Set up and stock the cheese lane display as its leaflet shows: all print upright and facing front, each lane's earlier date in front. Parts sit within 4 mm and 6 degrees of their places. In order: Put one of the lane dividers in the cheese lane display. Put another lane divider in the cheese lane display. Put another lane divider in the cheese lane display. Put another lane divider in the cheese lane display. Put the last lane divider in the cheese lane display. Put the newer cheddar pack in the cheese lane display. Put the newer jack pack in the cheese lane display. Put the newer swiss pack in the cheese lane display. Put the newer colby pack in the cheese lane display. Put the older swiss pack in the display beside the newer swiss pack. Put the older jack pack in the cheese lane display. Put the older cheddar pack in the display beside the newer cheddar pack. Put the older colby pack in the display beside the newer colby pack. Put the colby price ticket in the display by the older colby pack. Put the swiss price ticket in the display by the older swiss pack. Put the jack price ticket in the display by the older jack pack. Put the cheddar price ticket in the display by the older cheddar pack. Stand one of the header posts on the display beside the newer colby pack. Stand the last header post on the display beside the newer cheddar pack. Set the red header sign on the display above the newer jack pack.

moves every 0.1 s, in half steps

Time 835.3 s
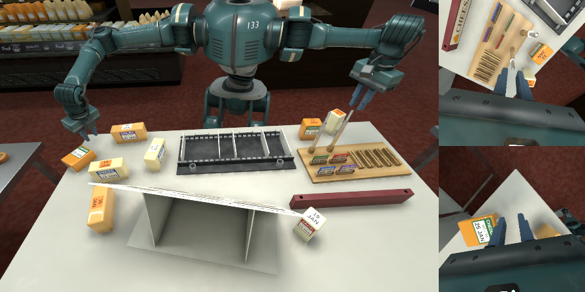C547 R368636391477597513548500588025e384568458 L606595378500600500460500592018e648565435

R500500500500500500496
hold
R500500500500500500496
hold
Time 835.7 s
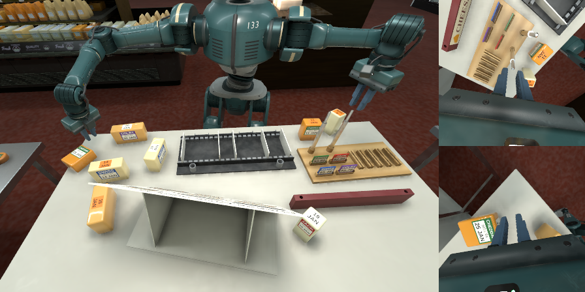C547 R368636391477597513548500588017e384568458 L606595378500600500460500592018e648565435

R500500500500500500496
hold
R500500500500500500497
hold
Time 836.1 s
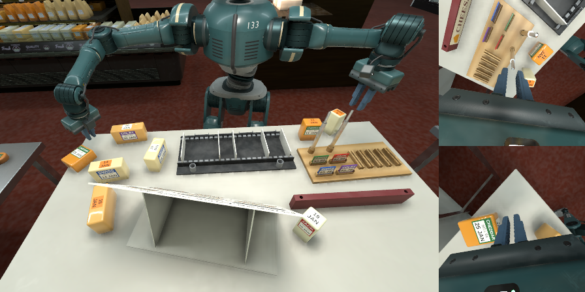C547 R368636391477597513548500588010e384568458 L606595378500600500460500592018e648565435

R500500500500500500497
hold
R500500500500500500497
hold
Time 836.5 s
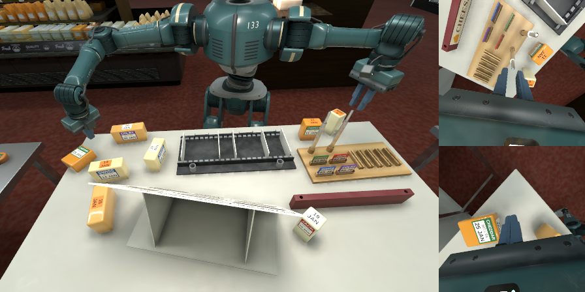C547 R368636391477597513548500588000e384568458 L606595378500600500460500592018e648565435

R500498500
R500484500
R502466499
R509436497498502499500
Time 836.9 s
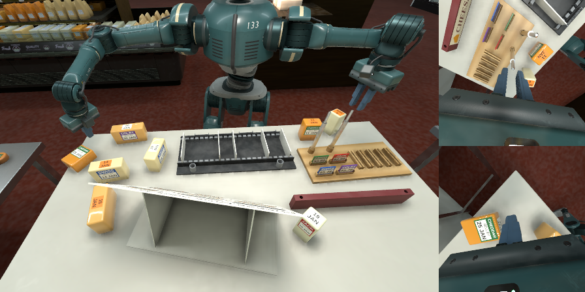C547 R368633391477597512548500588000e384567458 L606595378500600500460500592018e648565435

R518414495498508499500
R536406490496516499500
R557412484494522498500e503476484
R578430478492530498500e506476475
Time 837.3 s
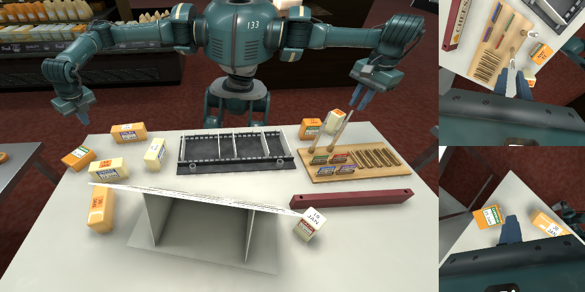C547 R376615389479597512556502583000e384563458 L606595378500600500460500592018e648565435

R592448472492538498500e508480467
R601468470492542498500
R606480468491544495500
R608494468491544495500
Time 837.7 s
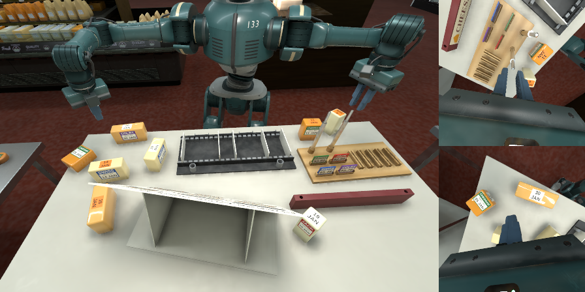C547 R396607383484598511577506563000e386560450 L606595378500600500460500592018e648565435

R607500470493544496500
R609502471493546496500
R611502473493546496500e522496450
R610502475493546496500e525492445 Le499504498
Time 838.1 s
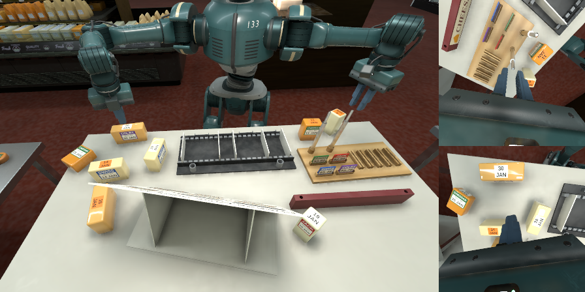C547 R419607378491599510594506535000e390560439 L606595378500600500460500592018e648564435

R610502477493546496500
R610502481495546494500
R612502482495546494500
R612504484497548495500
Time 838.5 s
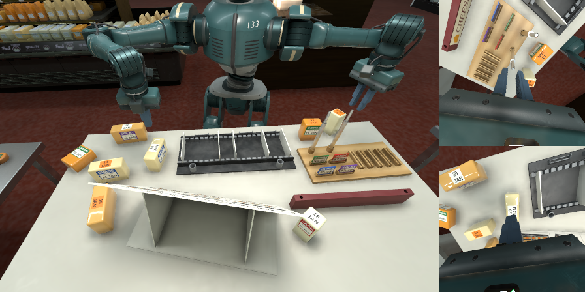C547 R442607374497600508600503502000e397559428 L606595378500600500460500592018e648565435

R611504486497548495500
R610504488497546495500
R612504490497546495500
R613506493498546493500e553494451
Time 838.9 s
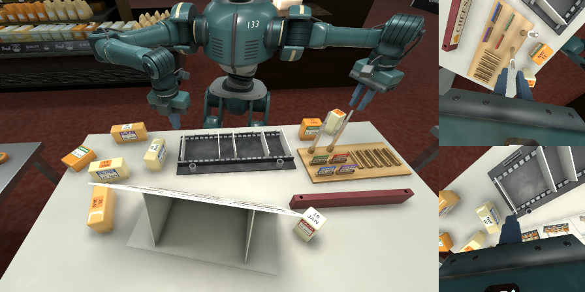C547 R466608372503600507595500469000e407560416 L606595378500600500460500592018e648565435

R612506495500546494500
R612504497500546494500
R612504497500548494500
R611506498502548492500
